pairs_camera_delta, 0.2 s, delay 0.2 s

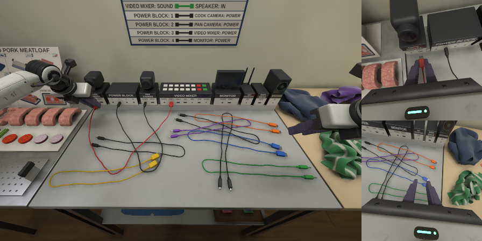R 368 32 443, 2 26 97, 100 2 -2, 30. L -400 -72 670, 0 26 97, 100 0 0, 19. Base. Head 1 45. Camera 505, 0 -71 -71

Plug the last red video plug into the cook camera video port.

R: position x=+0 y=+0 z=+0 rotation rx=+0.0 ry=-0.1 rz=+0.0 | L: position x=+0 y=+2 z=+8 rotation rx=+0.2 ry=+0.0 rz=+0.1 grip=-19 | base forward=+0 left=+0 turn_left=+0.0
